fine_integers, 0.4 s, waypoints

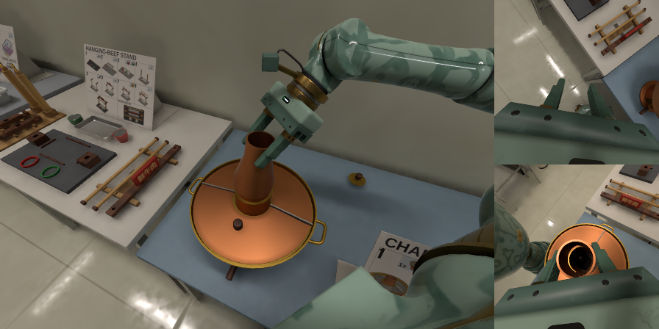R 391 -190 352, 7 66 -75, 99 -11 0, 56. L 447 337 324, 46 -8 -88, -18 -98 0, 44. Base. Head -28 47. Camera 139 -38 627, 60 -32 -73, -47 -88 0
39057,-18984,35231,-19141,-17058,-7220,5588,44655,33705,32362,29936,-2673,7465,4408,0,0,0,-4894,8198

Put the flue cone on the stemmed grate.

39080,-18484,34938,-19332,-17215,-6992,4583,44651,33738,32350,29932,-2671,7464,4408,1,2,1,-4880,8186
